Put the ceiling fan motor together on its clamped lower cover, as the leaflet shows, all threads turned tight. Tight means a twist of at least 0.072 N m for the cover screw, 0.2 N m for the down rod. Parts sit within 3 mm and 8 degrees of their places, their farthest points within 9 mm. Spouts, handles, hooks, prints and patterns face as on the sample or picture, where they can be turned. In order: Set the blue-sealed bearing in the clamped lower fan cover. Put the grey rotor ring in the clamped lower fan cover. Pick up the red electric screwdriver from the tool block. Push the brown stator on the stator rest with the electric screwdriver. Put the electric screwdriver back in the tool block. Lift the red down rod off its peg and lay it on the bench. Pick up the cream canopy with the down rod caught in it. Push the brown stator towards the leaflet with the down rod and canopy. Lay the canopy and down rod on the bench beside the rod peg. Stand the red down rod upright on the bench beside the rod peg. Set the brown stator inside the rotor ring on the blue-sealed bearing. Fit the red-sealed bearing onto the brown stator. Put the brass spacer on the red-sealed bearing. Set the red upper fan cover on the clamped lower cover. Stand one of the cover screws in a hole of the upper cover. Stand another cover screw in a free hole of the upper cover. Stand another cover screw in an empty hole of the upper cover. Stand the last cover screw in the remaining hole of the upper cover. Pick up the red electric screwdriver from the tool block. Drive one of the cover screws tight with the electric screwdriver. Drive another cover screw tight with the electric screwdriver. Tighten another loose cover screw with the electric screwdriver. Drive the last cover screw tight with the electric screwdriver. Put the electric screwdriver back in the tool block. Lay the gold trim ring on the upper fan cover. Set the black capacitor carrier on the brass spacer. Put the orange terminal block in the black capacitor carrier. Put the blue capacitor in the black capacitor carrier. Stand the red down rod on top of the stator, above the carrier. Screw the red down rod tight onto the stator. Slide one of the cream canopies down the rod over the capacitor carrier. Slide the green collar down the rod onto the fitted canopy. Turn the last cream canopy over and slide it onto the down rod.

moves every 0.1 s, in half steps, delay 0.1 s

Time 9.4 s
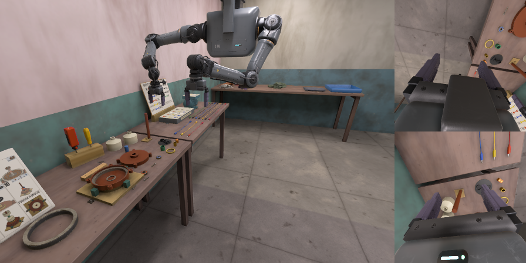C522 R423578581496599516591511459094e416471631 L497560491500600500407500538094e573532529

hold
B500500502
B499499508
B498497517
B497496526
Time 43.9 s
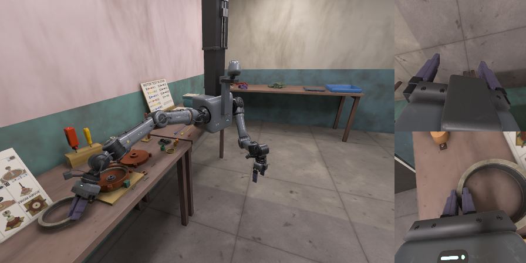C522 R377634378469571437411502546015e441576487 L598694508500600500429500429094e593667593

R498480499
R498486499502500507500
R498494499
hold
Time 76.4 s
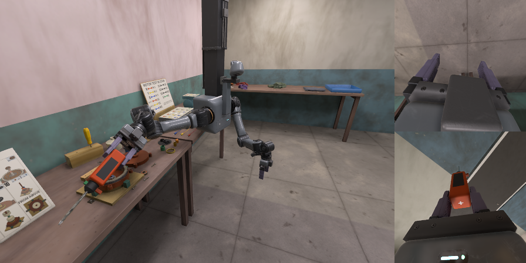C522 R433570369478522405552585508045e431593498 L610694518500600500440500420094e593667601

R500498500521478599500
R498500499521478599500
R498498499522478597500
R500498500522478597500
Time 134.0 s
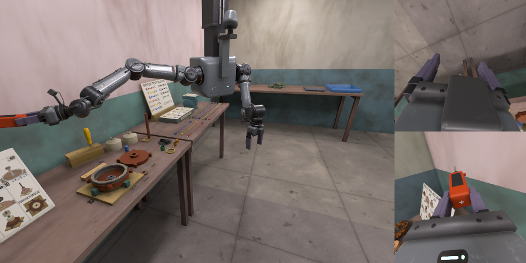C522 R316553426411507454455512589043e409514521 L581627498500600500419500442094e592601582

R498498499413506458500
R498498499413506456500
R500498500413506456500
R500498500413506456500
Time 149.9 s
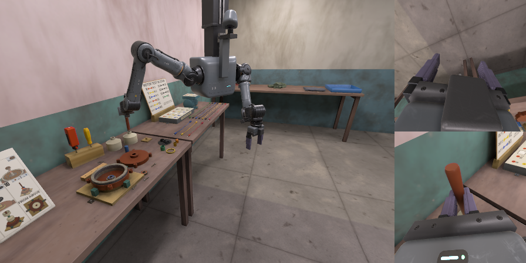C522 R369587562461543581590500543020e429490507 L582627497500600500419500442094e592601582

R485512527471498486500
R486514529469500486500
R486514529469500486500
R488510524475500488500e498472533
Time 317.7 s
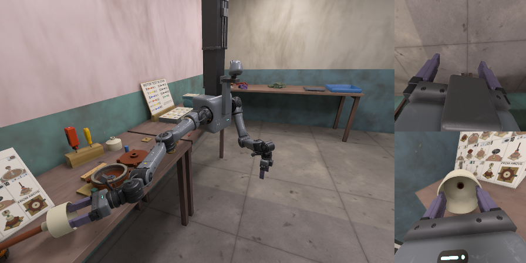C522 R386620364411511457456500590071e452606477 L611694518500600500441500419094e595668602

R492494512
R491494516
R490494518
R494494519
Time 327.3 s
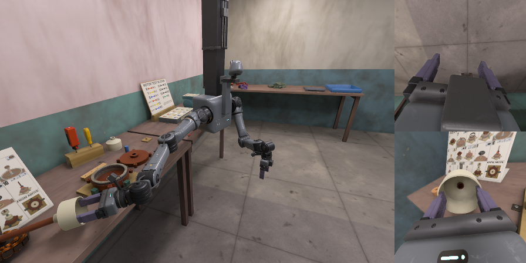C522 R391619369405511472471500596071e456607475 L611694518500600500441500419094e595668602

R503498518499512502500
R503498518499512502500
R505496516500512500500
R506498514500510500500
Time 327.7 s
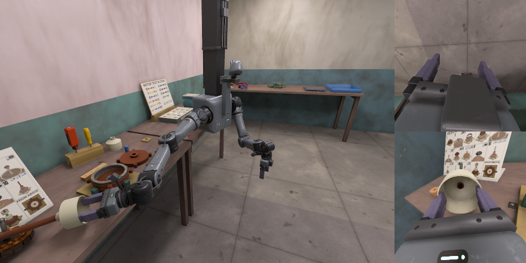C522 R393619371404511476476500597071e457607474 L611694518500600500441500419094e595668602

R506498514499510502500
R506500514501510503500
R505498516
R505498516499510502500
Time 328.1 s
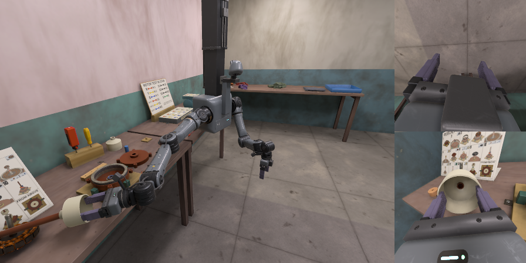C522 R395619373403511480480500598071e458607474 L611694518500600500441500419094e595668602

R506498514499510502500
R508498515500510500500
R506498513500508500500
R506500513499508502500
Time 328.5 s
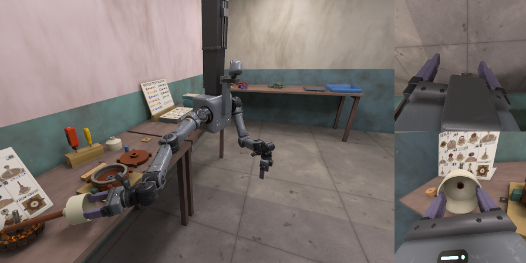C522 R396619374402511484484500599071e459607473 L611694518500600500441500419094e595668602

R505500512501508503500
R503500511
hold
R499498508
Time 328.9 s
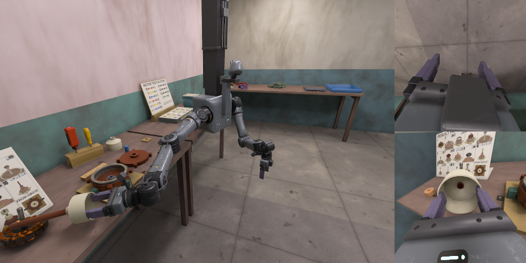C522 R397619375402511486486500599071e460607473 L611694518500600500441500419094e595668602

hold
hold
hold
hold
hold
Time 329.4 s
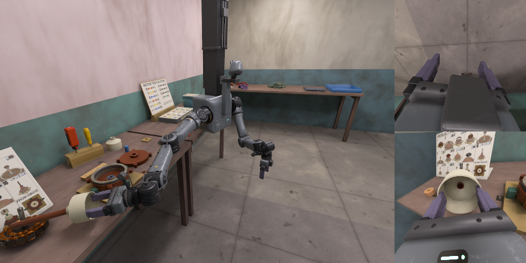C522 R397619375402511486486500599071e459607473 L611694518500600500441500419094e595668602

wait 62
R501500509499506502500
R505500512499508502500
R505500516500510500500
R507500517502510501500
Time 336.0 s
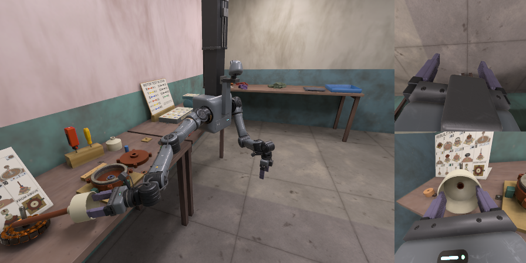C522 R399619376401511489489501599071e460607473 L611694518500600500441500419094e595668602

R508502519501510503500
R509502518499510502500
R507500517499512502500
R507498517500512500500
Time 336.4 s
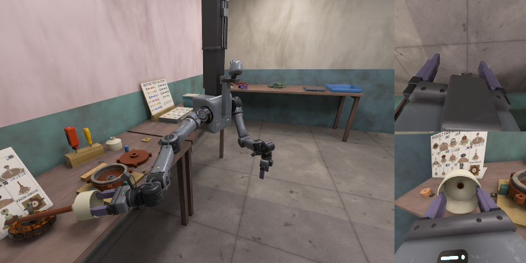C522 R401619379401511494494500600071e461607472 L611694518500600500441500419094e595668602

R509498518500510500500
R508500515501510503500
R508500515501510503500
R510500516500510500500
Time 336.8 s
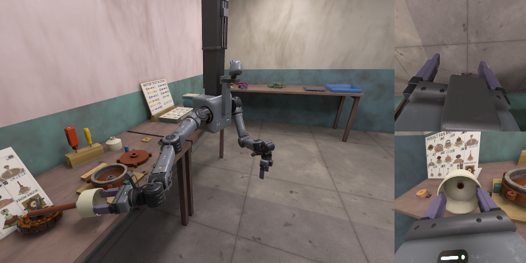C522 R403619381401511500500500600071e462607471 L611694518500600500441500419094e595668602

R509500518500510500500
R509500518499510502500
R508500519501510503500
R508502519502508501500
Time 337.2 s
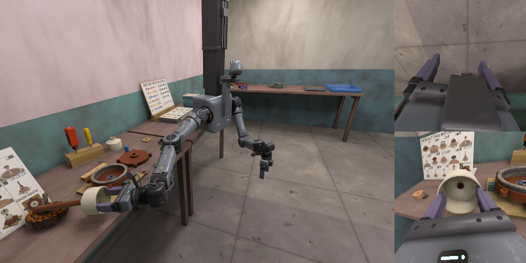C522 R405619384401511505505500600071e463607471 L611694518500600500441500419094e595668602

R508500519500508500500
R508500519499508502500
R508500519499508502500
R506498521501508503500
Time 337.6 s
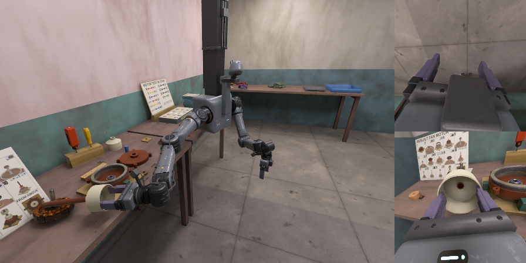C522 R407619387401511509509501600071e460607472 L611694518500600500441500419094e595668602

R505498518
R504500514500506500500
hold
R500500506
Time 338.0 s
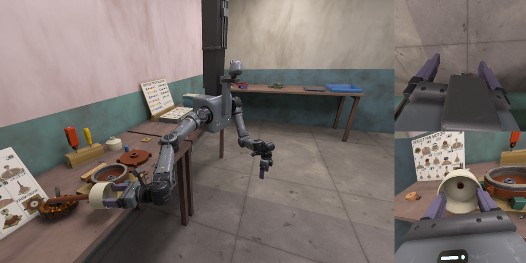C522 R408619389401511511512500599071e459607473 L611694518500600500441500419094e595668602

hold
hold
hold
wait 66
R501498503501500503500
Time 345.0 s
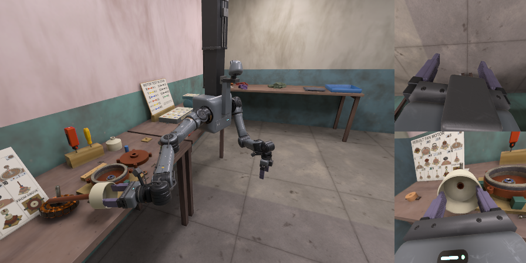C522 R408619390401511511511500599071e459607473 L611694518500600500441500419094e595668602

R503496499501498503500
R502492494502496501500
R501488490500494500500
R502486488499492502500
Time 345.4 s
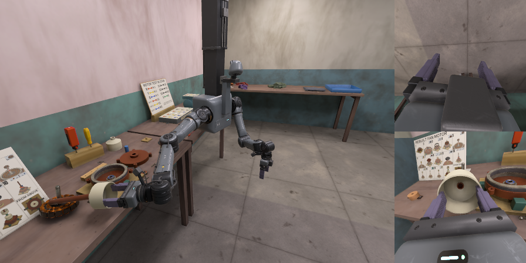C522 R409618388401511508508500600071e458607474 L611694518500600500441500419094e595668602

R499482489499492502500
R493476489499490502500
R488470490501488503500
R484462491501486503500
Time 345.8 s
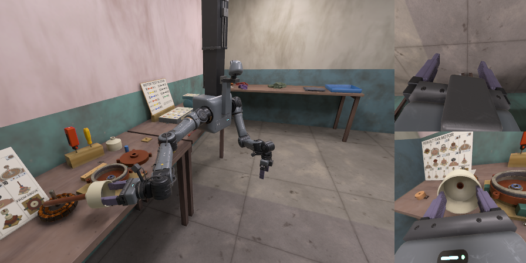C522 R408613386401511500500500600071e455605475 L611694518500600500441500419094e595668602

R482456492499486504500
R482456490499486504500
R482456490499486504500
R482458492501486504500
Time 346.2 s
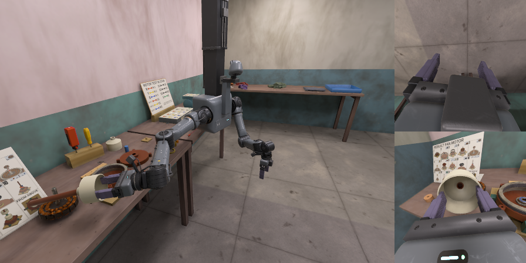C522 R404604384401510489489500599071e452603477 L611694518500600500441500419094e595668602

R480462491501486503500
R480470491499486502500
R479476493499486504500e507524498
R480482491499486504500
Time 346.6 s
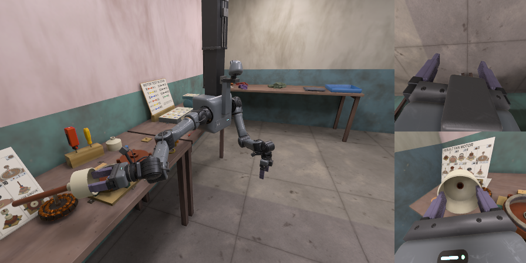C522 R399597382403510477477500597071e452607477 L611694518500600500441500419094e595668602

R479484493499486502500
R478488495501486503500
R477492495501488503500
R477494495499488502500
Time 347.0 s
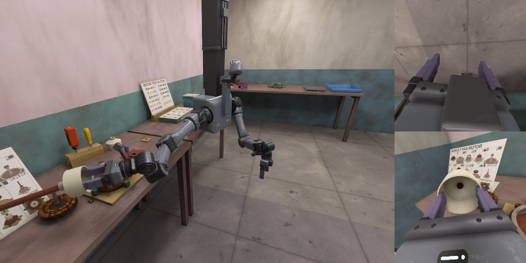C522 R394595380406510467467500594071e453613478 L611694518500600500441500419094e595669602

R476492497499486502500
R476494497499486502500e489528515
R476494497499486502500e486524517
R480494496499488502500e489520513
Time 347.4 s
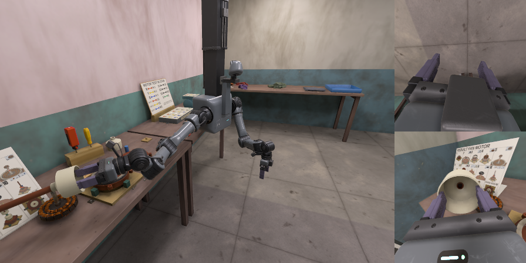C522 R389594379410510457457500590071e451619481 L611694518500600500441500419094e595668602

R486494498497492501500e491512510
hold
R498496499
hold
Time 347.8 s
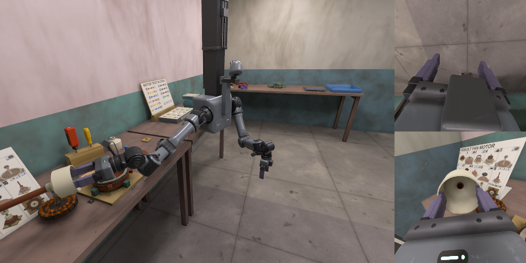C522 R387593379412510454453500588071e450621482 L611694518500600500441500419094e595669602

hold
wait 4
L500498500
R500500500e501500503 L500494500e500494500
Re501498503 L500490500e500488500
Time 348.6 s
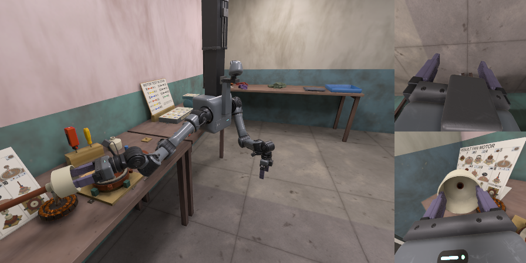C522 R387593379412510454453500589071e450621482 L611694519500600500441500419094e595668602

Re501496503 L499486497e500486500
Re501494504 L499484497e498484499
Re501492504 L498480499e500480500
Re501490504 L500478500e500478500
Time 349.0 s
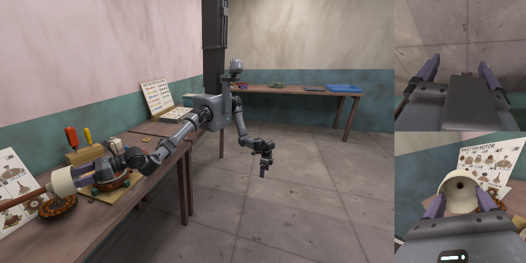C522 R387593379412510454453500588071e451619483 L611690518500600500441500419094e595664602

Re501488504 L500476500e500476500
Re503486505 L500474500e500472500
Re503486505 L500470500e500468500
Re502484507 L501468498e500466500
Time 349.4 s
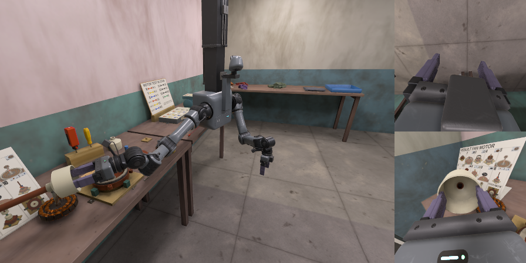C522 R387593379412510454453500588071e451616484 L611685519500600500441500419094e595658602

Re502482507 L499466497e498464499
R499500497e505480506 L498464499e498462499
Re505478506 L500462500e500462500
R500500500e504478508 L500460500e500460500
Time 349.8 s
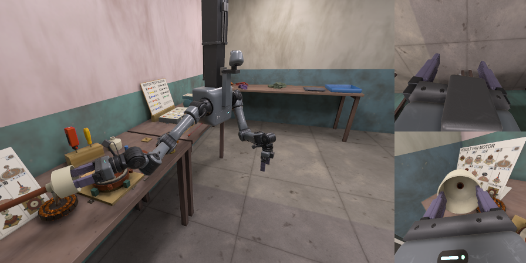C522 R387593379412510454453500588071e452611485 L611677518500600500441500419094e595650602

Re504478508 L500458500e500458500
Re505476506 L500456500e500458500
Re505474506 L500456500e501458498
Re505474506 L499454497e501458498
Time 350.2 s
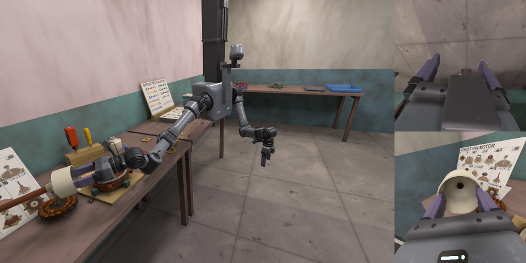C522 R387593379412510454453500588071e453606486 L611667519500600500441500419094e595641602

Re505474504 L499454497e503458499
Re507474504 L500456500e503460499
Re507474504 L500458500e500460500
Re508472502 L500460500e500460500
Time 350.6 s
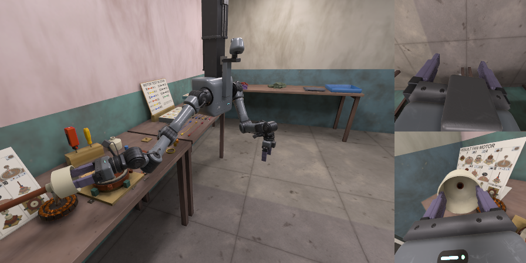C522 R387594379412510454453500588071e454600487 L611657518500600500441500419094e595632601

Re508470502 L498460499e500460500
R498498499499500502500e508470502 L500460500e500460500
Re508470501 L500462500e500460500
R500498500e508468501 L500462500e500460500
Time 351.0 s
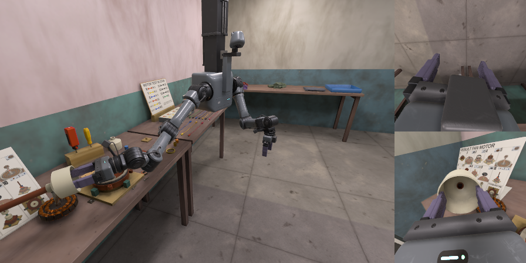C522 R387593379412510454453500588071e456593487 L611648518500600500441500419094e596623601

Re511468499 L500460500e500460500
Re511468497 L498460499e500460500
Re511466497 L499464497e498460499
Re512464495 L501466498e497460501
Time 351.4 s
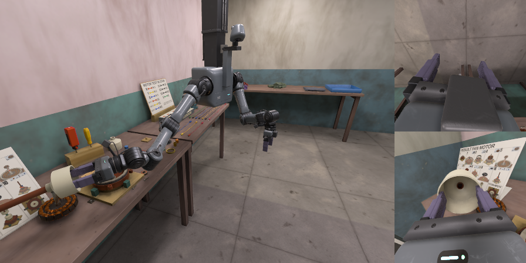C522 R387593379412510454453500588071e458586487 L611639518500600500441500419094e595614601

Re514464494 L500468500e497460503
R500498500e514466494 L500470500e499466502
Re513472494 L500474500e500472500
R500498500e510476495 L500476500e500476500
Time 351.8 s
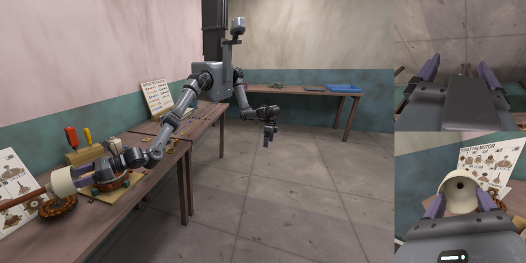C522 R387593379412510454453500588071e461579486 L611633518500600500441500419094e595606602

Re508478494 L498478499e500478500
Re508482494 L499480497e500482500
Re508484496 L501484498e500486500
R500496500 L500486500e500488500
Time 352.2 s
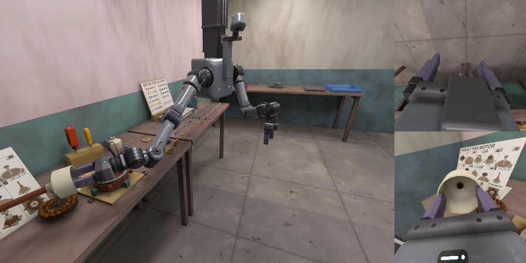C522 R387593379412510453453500588071e463574485 L611628518500600500441500419094e595602602

L500490500e500492500
Le500496500
hold
hold
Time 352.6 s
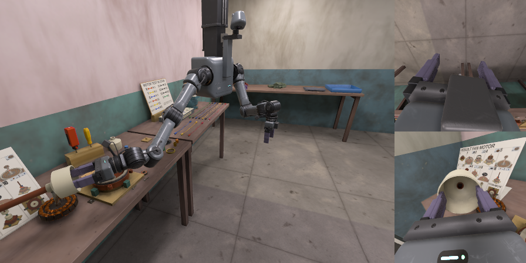C522 R387593379412510454453500588071e463573484 L611627518500600500441500419094e595601602

hold
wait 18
Re491496503
Re472492510
Re460486514
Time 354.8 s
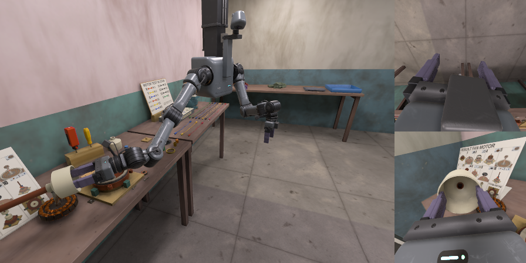C522 R387593379412510454453500588071e461572485 L611627518500600500441500419094e595601602

Re458482514
Re458476512
Re459472510
Re460466508
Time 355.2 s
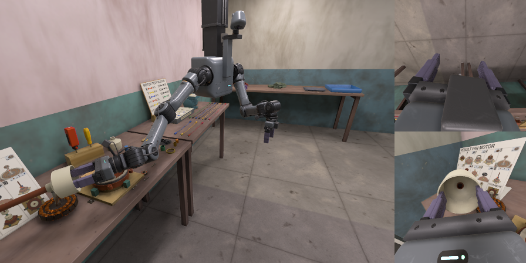C522 R387593379412510454453500589071e451567488 L611627518500600500441500419094e595601602

Re465462506
Re470460501
Re475460498
Re481460494
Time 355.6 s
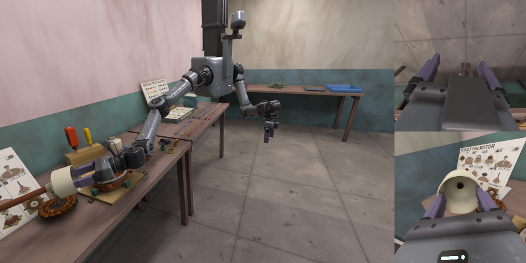C522 R387593379412510454453500589071e445559489 L611627518500600500441500419094e595601602

Re487460494
Re494460487
Re499460483
Re507462479
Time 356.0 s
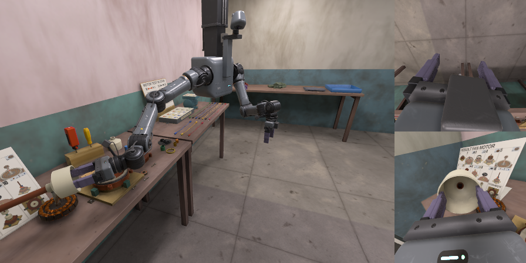C522 R387593379412510454453500588071e443550487 L611627518500600500441500419094e595601602

Re510470480
Re512476483
Re514482483
hold
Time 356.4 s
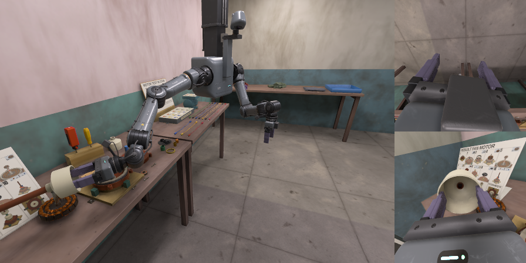C522 R387593379412510454453500588071e445544483 L611627518500600500441500419094e595601602

hold
hold
hold
hold
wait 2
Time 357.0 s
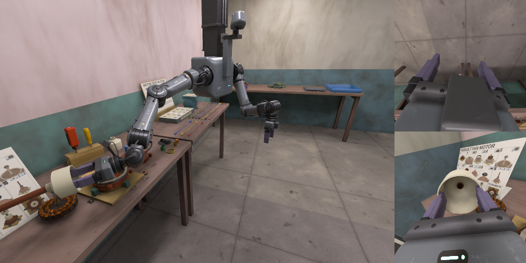C522 R387593379412510454453500588071e446544482 L611627518500600500441500419094e595601602

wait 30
R501498515499502502500
R505496531499506502500
R509496545499508502500
R512496556499510502500
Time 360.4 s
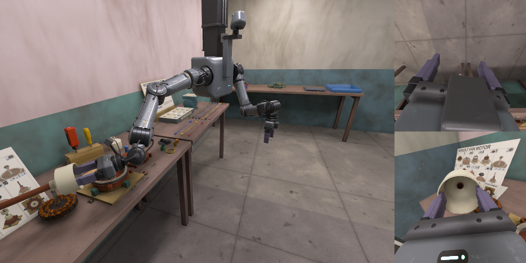C522 R388593385410510457457500590071e445538482 L611627518500600500441500419094e595601602

R514496563499510504500
R513494565499510504500
R511494564499512502500
R511494564499512502500
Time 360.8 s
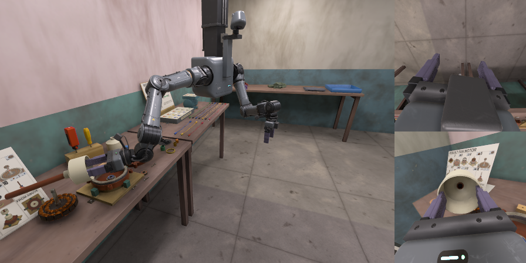C522 R391593399407510464464500593071e449531478 L611627518500600500441500419094e595601602

R510496566499512502500
R509494564499510504500
R508494559499510502500e513484494
R510494556499510502500e539472477
